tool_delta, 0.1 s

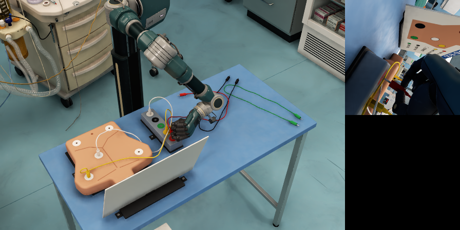R -23 1253 1208, -96 28 1, 2 11 -99, 1, tips 19 35 107, 19 57 108, 7 45 63, -10 43 56, -22 42 51. Base. Camera 1340, -1 69 72, 100 1 0

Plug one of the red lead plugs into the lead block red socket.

R502501501500500500499t500504498i501496498m500500500r500500499l500500500 B500500500
